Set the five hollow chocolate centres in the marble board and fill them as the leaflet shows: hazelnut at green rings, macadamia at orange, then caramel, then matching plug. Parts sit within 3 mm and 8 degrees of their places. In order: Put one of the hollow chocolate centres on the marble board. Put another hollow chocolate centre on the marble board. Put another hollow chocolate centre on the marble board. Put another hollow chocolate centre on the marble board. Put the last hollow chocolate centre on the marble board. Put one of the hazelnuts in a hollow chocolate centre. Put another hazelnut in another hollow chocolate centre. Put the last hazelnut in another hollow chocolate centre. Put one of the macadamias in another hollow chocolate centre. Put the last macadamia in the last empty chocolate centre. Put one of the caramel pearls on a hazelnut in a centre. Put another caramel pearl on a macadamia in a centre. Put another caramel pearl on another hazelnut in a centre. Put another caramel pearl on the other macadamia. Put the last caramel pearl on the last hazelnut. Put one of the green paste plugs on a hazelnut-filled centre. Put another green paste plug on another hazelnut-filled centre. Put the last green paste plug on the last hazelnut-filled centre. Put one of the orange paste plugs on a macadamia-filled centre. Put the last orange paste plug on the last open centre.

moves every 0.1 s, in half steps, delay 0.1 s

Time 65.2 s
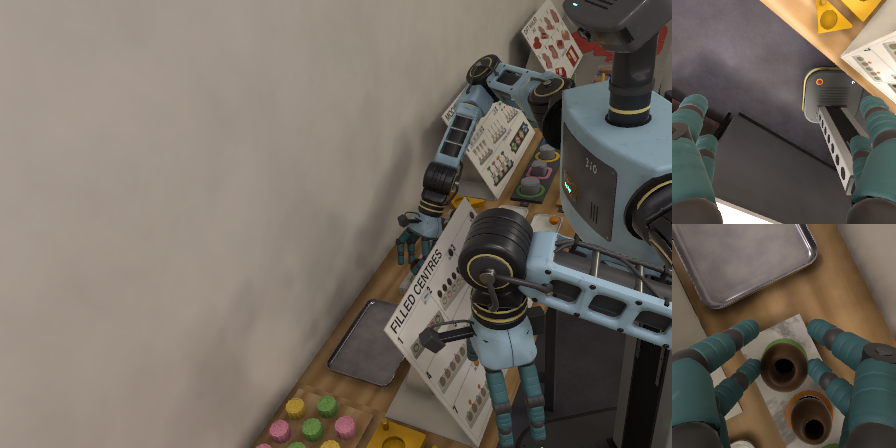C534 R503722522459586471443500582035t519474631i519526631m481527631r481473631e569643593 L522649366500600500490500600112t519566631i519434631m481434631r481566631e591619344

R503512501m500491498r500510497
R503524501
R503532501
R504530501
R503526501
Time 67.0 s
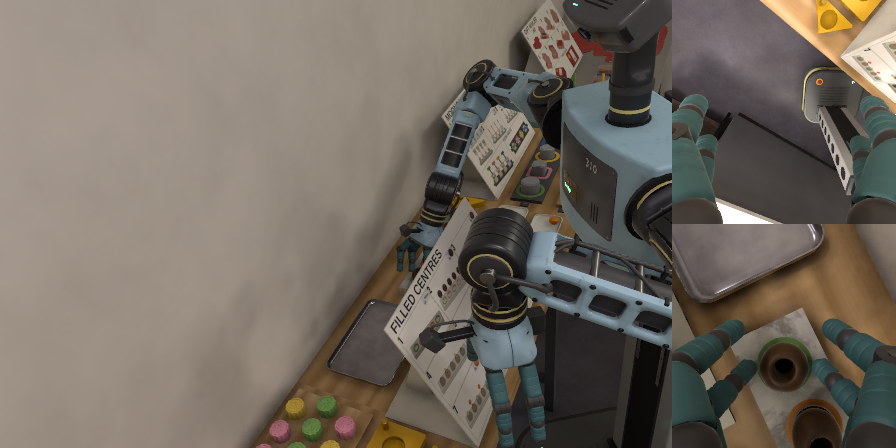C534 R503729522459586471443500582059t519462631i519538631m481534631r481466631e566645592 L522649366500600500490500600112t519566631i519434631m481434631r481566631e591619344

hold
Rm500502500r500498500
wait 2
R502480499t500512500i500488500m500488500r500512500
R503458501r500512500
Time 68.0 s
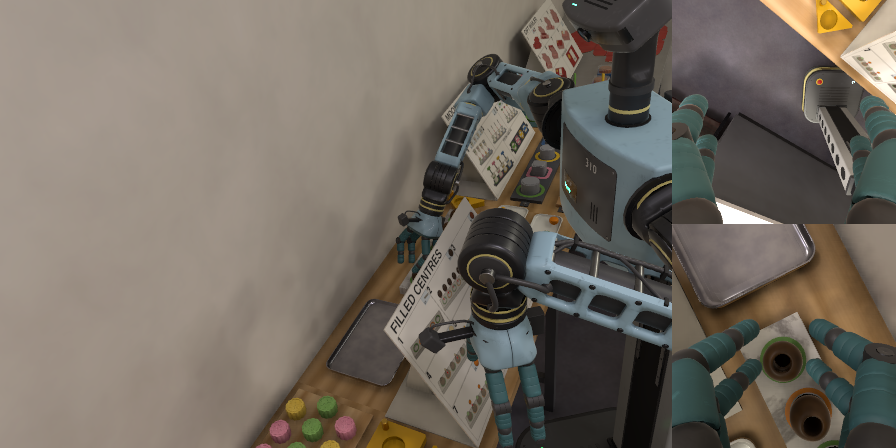C534 R503718524458586473445500584030t519478632i519523632m481523631r481477632e573641594 L522649366500600500490500600112t519566631i519434631m481434631r481566631e591619344

R516422592499528498500t500504499i500495499m500495499r500505499e602474514 Le496498501
R517436600500528500500t500512496i500483494m500484494r500517494
R515452590500522500500t500498502i500504503m500504503r500496503
R514464573500516500500t500504499i500492498m500492498r500508498
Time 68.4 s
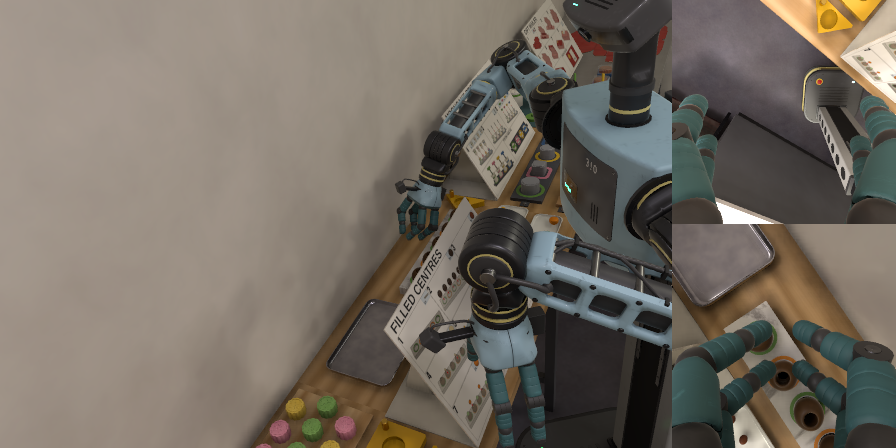C534 R506705538455587479458500591008t519487628i519511628m481511628r481489628e590637596 L522649366500600500490500600112t519566631i519434631m481434631r481566631e591619344

R509478546t500495502i500508503m500508503r500492503
R506490523t500497501
hold
Rt500498501
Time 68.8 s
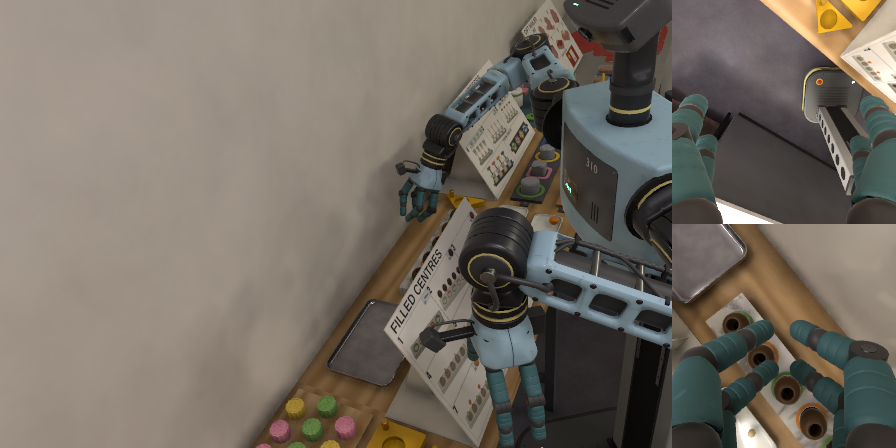C534 R507702546454587481463500593016t519483630i519515630m481516630r481485630e595636596 L522649366500600500490500600112t519566631i519434631m481434631r481566631e591619344

Rm500501501
hold
B497502497
B489508489
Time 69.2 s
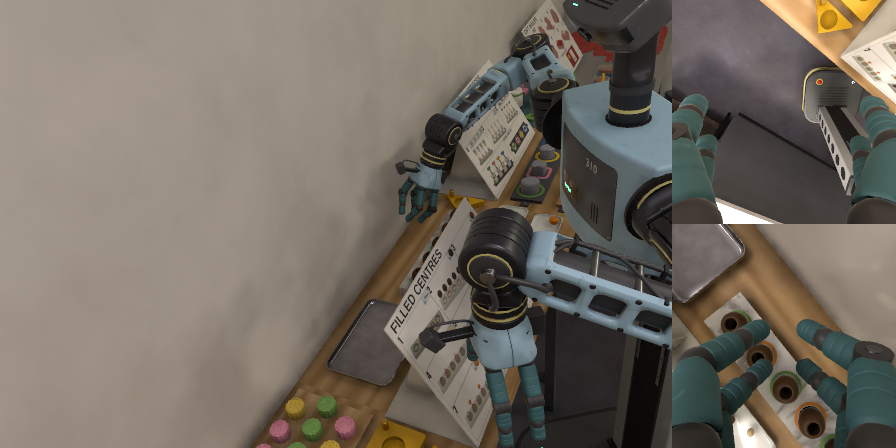C534 R507702546454587482464500593019t519482631i519517631m481518631r481482631e596636595 L522649366500600500491500600112t519566631i519434631m481434631r481566631e591619344

B478516477
B468524465
B459530455
B453535449
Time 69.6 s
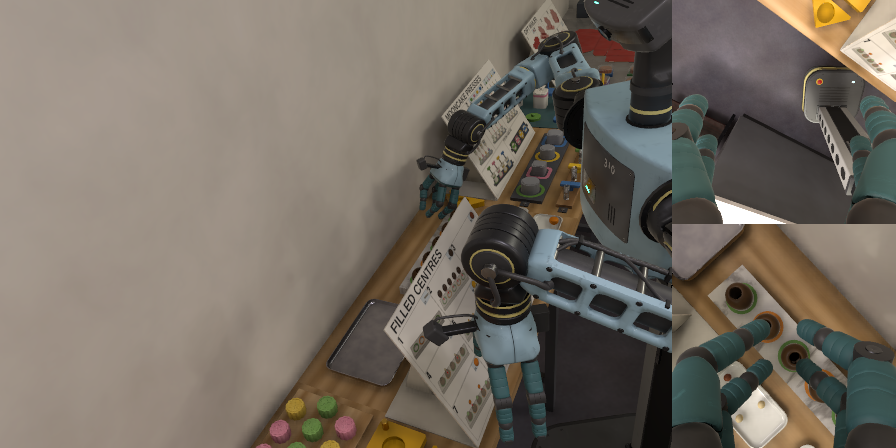C534 R528702548452587486473500596019t519482631i519517631m481518631r481482631e622635588 L526649367500600500500500600112t519566631i519434631m481434631r481566631e593619338

B451538446
B452538446
B455535449
B460530456
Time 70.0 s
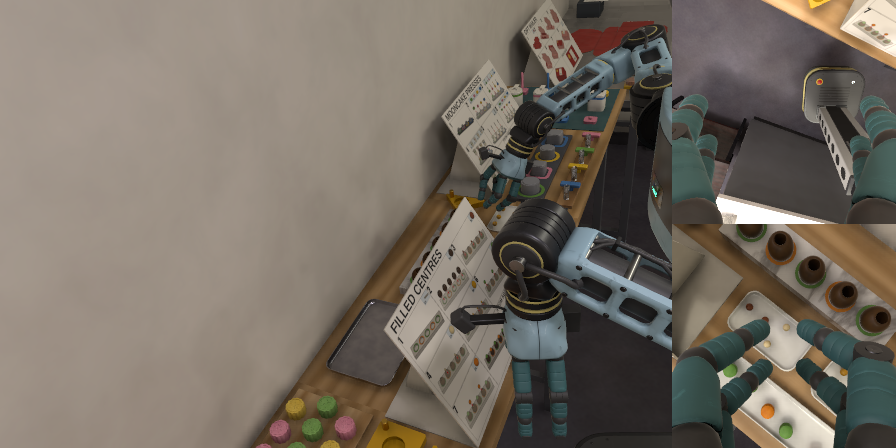C534 R563701545450587494488500599019t519482631i519517631m481518631r481482631e661636571 L533649367500600500516500599112t519566631i519434631m481434631r481566631e593618328

B469523466
B479515478
B490507490
hold
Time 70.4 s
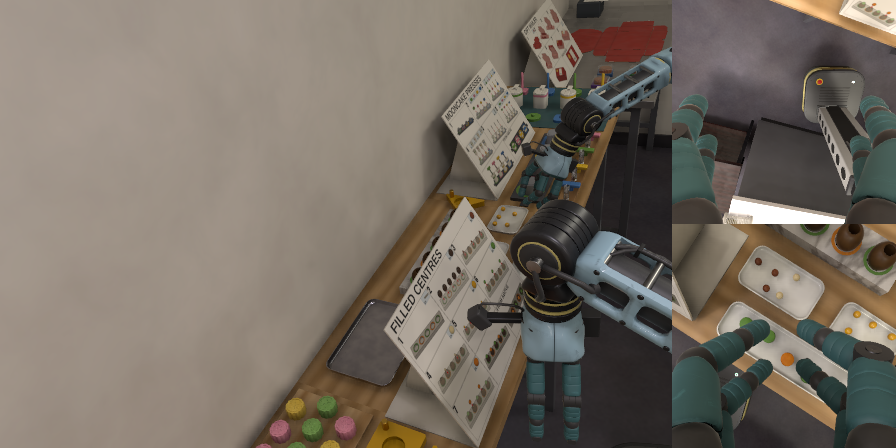C534 R580701541450586498495500600019t519482631i519517631m481518631r481482631e679636560 L537648366500600500523500597112t519566631i519434631m481434631r481566631e593618324

hold
hold
hold
hold
